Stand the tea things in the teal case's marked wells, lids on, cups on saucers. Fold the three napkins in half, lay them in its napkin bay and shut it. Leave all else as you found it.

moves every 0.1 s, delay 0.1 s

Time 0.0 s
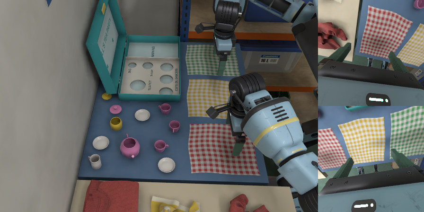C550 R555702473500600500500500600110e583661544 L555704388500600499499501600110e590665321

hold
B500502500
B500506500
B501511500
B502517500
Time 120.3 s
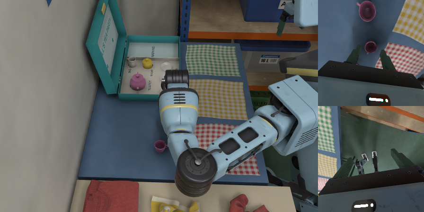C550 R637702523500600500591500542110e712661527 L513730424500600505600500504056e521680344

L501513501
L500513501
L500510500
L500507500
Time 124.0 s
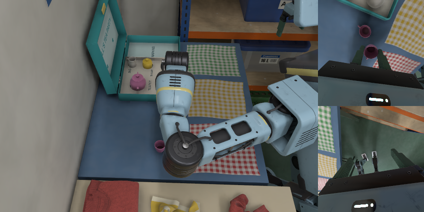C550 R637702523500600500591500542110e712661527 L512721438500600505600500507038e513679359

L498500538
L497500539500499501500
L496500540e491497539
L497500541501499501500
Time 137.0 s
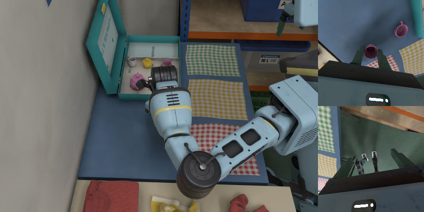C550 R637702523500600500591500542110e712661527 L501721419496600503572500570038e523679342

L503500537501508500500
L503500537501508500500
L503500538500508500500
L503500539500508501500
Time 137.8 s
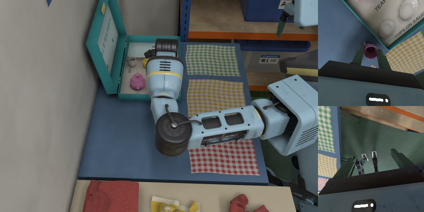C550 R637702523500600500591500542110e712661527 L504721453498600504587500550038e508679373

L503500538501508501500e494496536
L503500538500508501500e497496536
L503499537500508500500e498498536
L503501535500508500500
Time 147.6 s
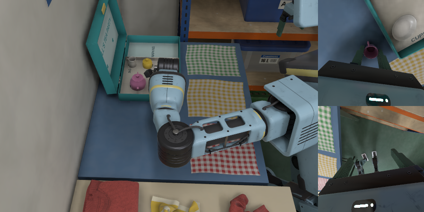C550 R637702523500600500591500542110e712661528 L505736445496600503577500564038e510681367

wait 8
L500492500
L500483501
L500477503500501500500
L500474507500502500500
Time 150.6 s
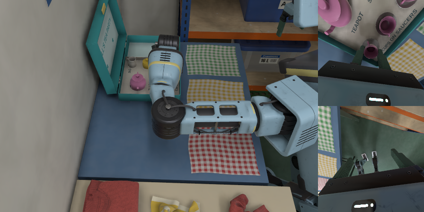C550 R637702523500600500591500542110e712661527 L506730470498600505595501531038e506682390

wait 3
L500501500
L500503500
L501505500
L501506500
L500506500
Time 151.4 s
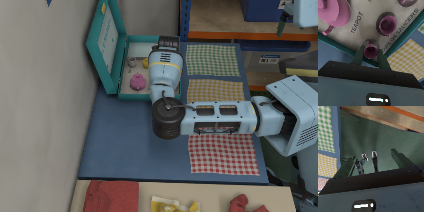C550 R637702523500600500591500542110e712661527 L506732470498600505595501531038e506682390

L500506500
L500505500
L500505500
L500504500
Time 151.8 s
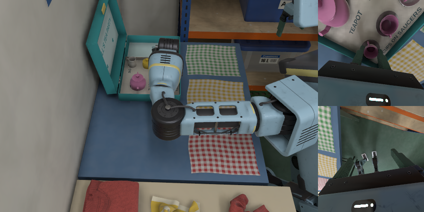C550 R637702523500600500591500542110e712661527 L506734470498600505595501531038e506683390

L500503500
L500503500
L500500500
hold
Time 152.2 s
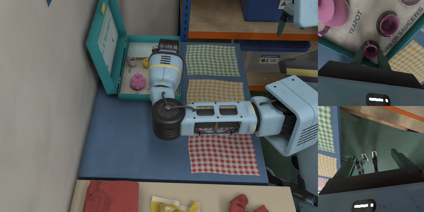C550 R637702523500600500591500542110e712661527 L506735470498600506595501531038e506683390

hold
hold
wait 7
L500500500500500499514
hold
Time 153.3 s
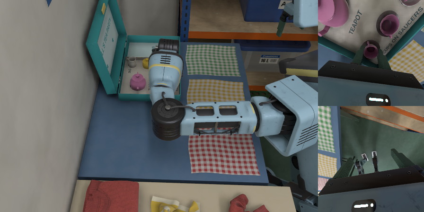C550 R637702523500600500591500542110e712661527 L506735470498600505595500531038e506683390

hold
hold
L500499500
L500495500
L500489500
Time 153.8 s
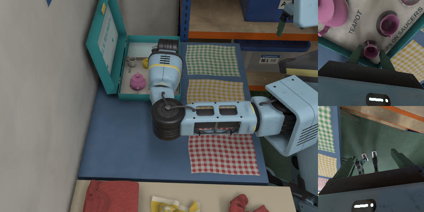C550 R637702523500600500591500542110e712661527 L506734470499600505595500531052e506683390

L500483499
L500479499
L500483499
L500488500
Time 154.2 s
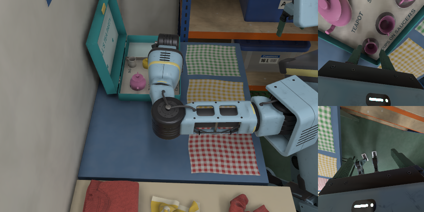C550 R637702523500600500591500542110e712661528 L506728469499600505595500531052e506682390

hold
hold
hold
L500500500
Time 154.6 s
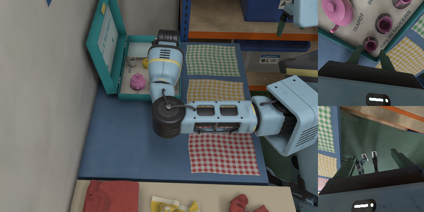C550 R637702523500600500591500542110e712661528 L506725469499600505595500531052e506681390

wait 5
R496500500500504500500 L503499503500504501500
R491500500500508500495 L505497507500508501503
R485501500500512500500 L506495512500511500500
R482501500500515500496 L507495514499514500500
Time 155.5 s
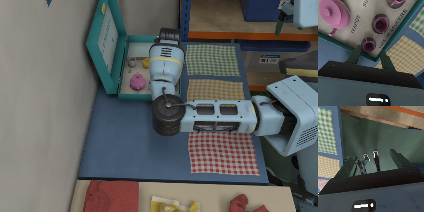C550 R634702523500600500594500534105e710661528 L508724471498600505597500523055e506681391

R481502500500516500500 L509495515499515501500
R482503500500516500497 L510494515500515501500
R483503500500516500500 L509495515500515500500
R483503500500516501496 L508496516500515500504
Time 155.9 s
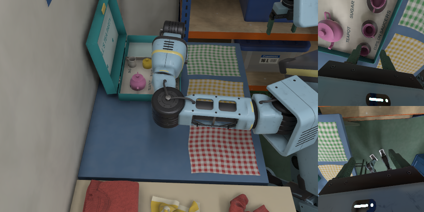C550 R626703523501600499599500511098e703660528 L512721478499600505600501501055e506681399

R482504499500516501500 L509497516500515501500e502495518
R483505499500516500497 L509497515499515501500
R483506500501516500500 L509498515499515500500
R483506500501516500496e485496497 L508500516500515500500
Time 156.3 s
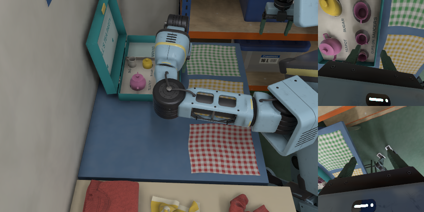C550 R619705523500600500599500486091e696660527 L516720484500600504598501478059e507679406

R484506500500516500500 L509500516500515501500
R484506500500515500496 L509500515500515501500
R484508499500515501500 L509500516500515500500
R485508499500516501497 L509501516500515500500
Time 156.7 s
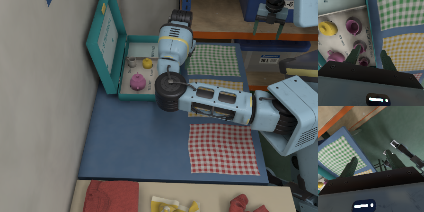C550 R611708523500600500593500463083e689659526 L520720491500600504590502456059e508679414

R485508500500516500500 L510502516500515501500
R485509500500516500496 L510502516500515501500
R485509500500516500500 L509502516499515501500
R486509500500516500497 L509502516499515501500
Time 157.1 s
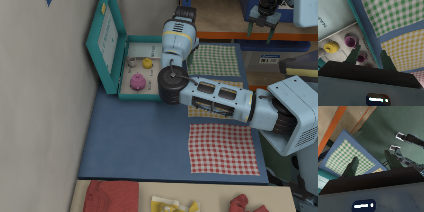C550 R605712523500600500581500442076e682661525 L524721498500600503577502437059e510680421

R486510500500516500500 L509502517500515500500e507497517
R486510500501516501496 L509503516500515500500e507497516
R485510500501516501500 L509503516500515501500
R486511499500516500497 L509504516500515501500
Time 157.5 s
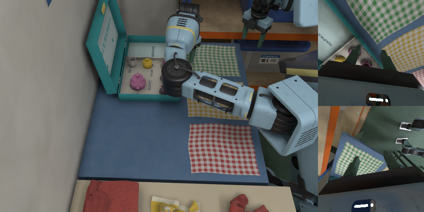C550 R599716523500600500565500424069e676662524 L528722505501600502561501421059e514679429

R486511499500516500500 L508504516500515500500
R487511500500516500496 L508504516500515500500
R487512500500516500500 L508505516500515501500
R487512500500515500500 L507505515500515501500
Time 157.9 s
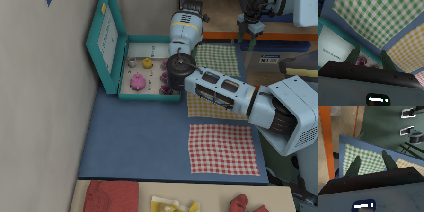C550 R593721523500600500544500410062e670664522 L532724512501600501541501409059e517680436

R487513500500515501500 L506506514500515501500
R487514500500516501500 L506507514500515501500
R488517499501516500500 L506511514499515500500
R489520499501516500497e486506494 L504515513499515500500
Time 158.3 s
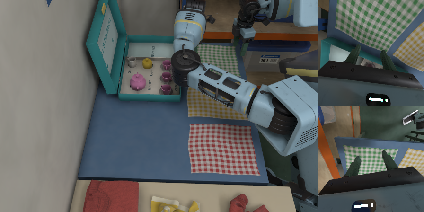C550 R587727523500600500521500402062e665668520 L535727519500600501519501402059e521681442

R489521499500514500497 L503520511500514501500e507505509
R491519501500512500500 L503521509500512501500
R494516500500510500500 L502518507500509500500
R496512500500507501500 L501514505500506500500
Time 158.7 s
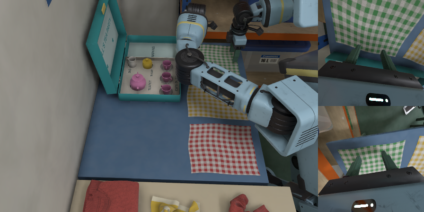C550 R583735523500600500501500400059e659671517 L536735523500600499499499400059e525683447

R497506500500504501500 L500508503
L500502501501501500500
hold
hold
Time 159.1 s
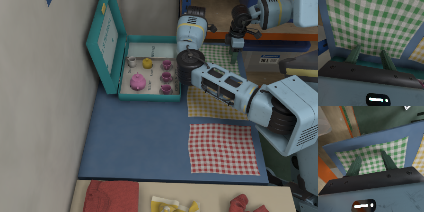C550 R582738523500600500496500400059e658673517 L536738524500600500495500400059e526685448

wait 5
R500501500 L500501500
R500504499 L500504501499500501500
R500508499 L501507501498499501500
R500508500 L501508501
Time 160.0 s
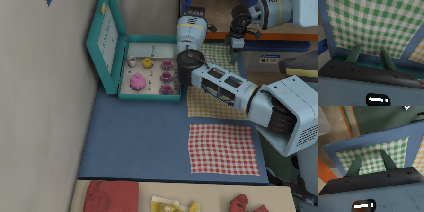C550 R582738522500600500496500400059e658674517 L536739524499600500495500400059e526685448

R500507500 L500507500
R500505500 L499505500
R500505500 L499505500
hold
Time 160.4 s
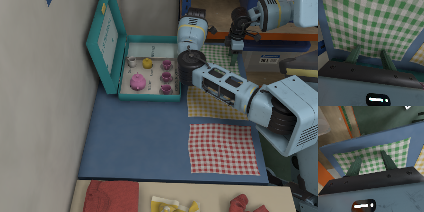C550 R582740522500600500496500400059e658675517 L536741525499600499496499400059e527686449

hold
R500504500
hold
L499504500
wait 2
R500503500500500499495 L500504500499500500495
hold
L499504499
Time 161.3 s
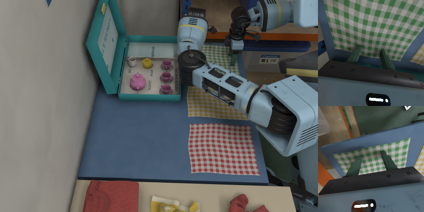C550 R582740522500600500496500400059e658675516 L537741525499600499496499400054e527686449

R500504500
hold
hold
R500503500
L499505499
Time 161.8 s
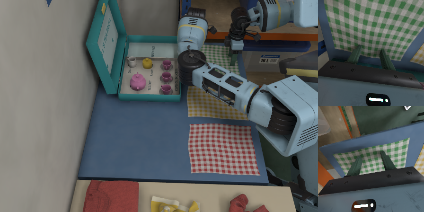C550 R582740522500600500496500400055e657675516 L537741525499600499496499400054e527686449

R500504500500500500493 L499505499499500500494
hold
hold
R500503501
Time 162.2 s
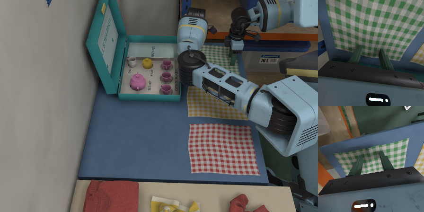C550 R582740522500600500496500400049e657675516 L536741525499600499496499400049e527686449

R500504501500501500494 L500504499499500500494
hold
R500503501500500500500
L499505499
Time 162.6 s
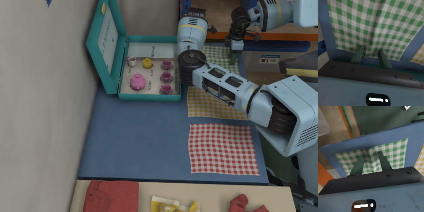C550 R582740522500600500495500400043e658675516 L537741525499600499496499400044e527686449

R500504500500500500494 L499505499499500500493
hold
hold
R500503501 L500504499
R500503501500500500494 L500504499499500500494
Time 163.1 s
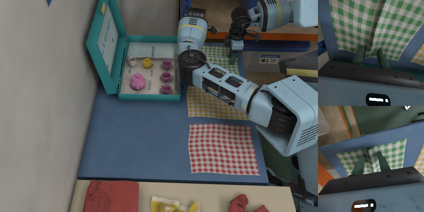C550 R582740522500600500495500400038e658675516 L536741525499600499496499400038e527686449

R500504500
L499505499
hold
R500503501500500500494 L499505499499500500494
hold
